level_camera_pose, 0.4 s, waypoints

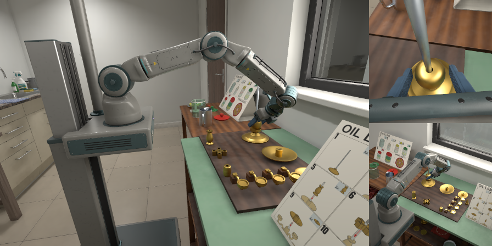R 339 328 895, -26 71 66, 93 -1 38, 67. Base. Camera 422, -2 32 95, 100 6 0
R585582474474571566593499538067 B500500500

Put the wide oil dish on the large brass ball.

R585580472473570566593500538067
